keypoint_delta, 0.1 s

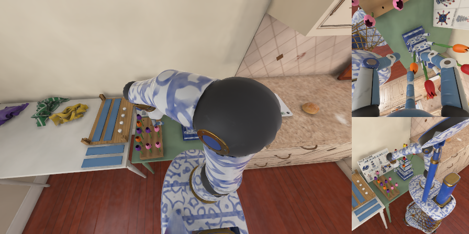R -50 504 344, 34 91 23, 63 -40 67, 51, tips 0 -33 147, 29 17 147, -29 17 146. Base. Camera 866, 0 82 57, 100 0 0

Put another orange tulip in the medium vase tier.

R455507501492500511484505507t500500500i500500500m500500500 B500500500
